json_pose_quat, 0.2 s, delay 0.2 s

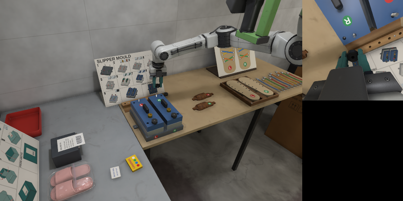R 841 339 120, 0 0 -100, 25 97 0, 29. Base. Camera -56 762 717, 75 -32 -58, -39 -92 1
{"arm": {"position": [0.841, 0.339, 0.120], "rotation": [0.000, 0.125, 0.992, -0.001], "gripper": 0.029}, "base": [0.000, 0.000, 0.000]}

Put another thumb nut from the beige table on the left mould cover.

{"arm": {"position": [0.812, 0.435, 0.118], "rotation": [-0.001, -0.317, 0.948, 0.002], "gripper": 0.020}}
